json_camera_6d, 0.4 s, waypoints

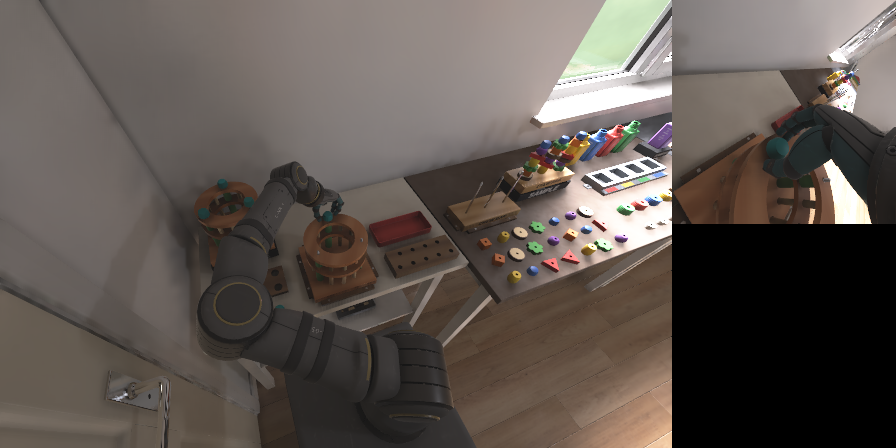R -25 -26 773, -2 65 76, 80 -44 40, 37, tips 13 14 104, 20 64 105, 6 65 106. Base. Camera 744, 0 -64 -76
{"arm": {"position": [-0.025, -0.026, 0.773], "rotation": [-0.594, -0.616, 0.518, 0.804, -0.439, 0.400], "gripper": 0.037, "thumb": [0.013, 0.014, 0.104], "index": [0.020, 0.064, 0.105], "middle": [0.006, 0.065, 0.106]}, "base": [0.000, 0.000, 0.000]}

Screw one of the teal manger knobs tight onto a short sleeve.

{"arm": {"position": [-0.023, -0.024, 0.775], "rotation": [-0.999, 0.033, -0.028, -0.044, -0.755, 0.655], "gripper": 0.038, "thumb": [0.013, 0.014, 0.104], "index": [0.020, 0.064, 0.105], "middle": [0.006, 0.065, 0.106]}, "base": [0.000, 0.000, 0.000]}
